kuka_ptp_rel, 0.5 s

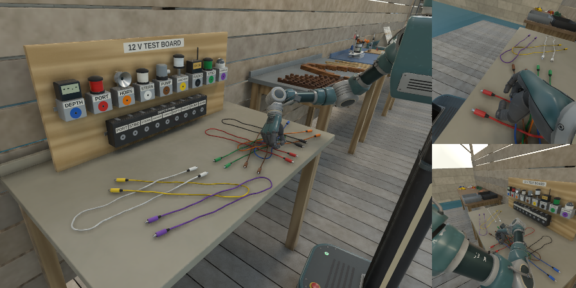R joints 35 22 -54 84 83 -77 -36, 402 54 39, -45 5 -89, 10 100 0, 9, tips 17 28 105, 19 60 105, 6 44 73, -10 40 65, -21 39 59. Torso joints 757. Base. Camera 115 1040 557, 46 -76 -46, -84 -54 5

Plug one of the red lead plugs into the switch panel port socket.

PTP_REL {A1 -3.07, A2 0.36, A3 -1.14, A4 2.16, A5 -2.04, A6 2.40, A7 0.60}
GRIP(14.8)
SET_thumb({thumb_x 0.2, thumb_y 3.8, thumb_z 0.5})
SET_index({index_x -0.3, index_y 0.3, index_z 0.3})
SET_middle({middle_x 0.0, middle_y 1.0, middle_z -0.1})
SET_little({little_x -0.9, little_y 0.0, little_z 0.0})
